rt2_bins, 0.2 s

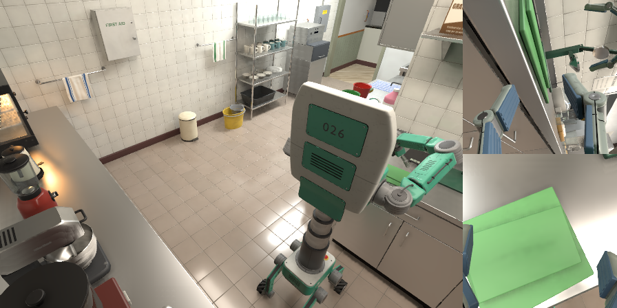R 621 -132 129, 48 -28 -83, -51 -86 -1, 116. L 442 -43 13, 91 -41 0, 0 0 100, 50. Base. Camera -1091 -421 1146, 54 61 -58, 75 -66 0

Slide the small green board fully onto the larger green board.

0 124 134 148 126 124 151 0 128 128 128 128 128 128 146 128 128 128
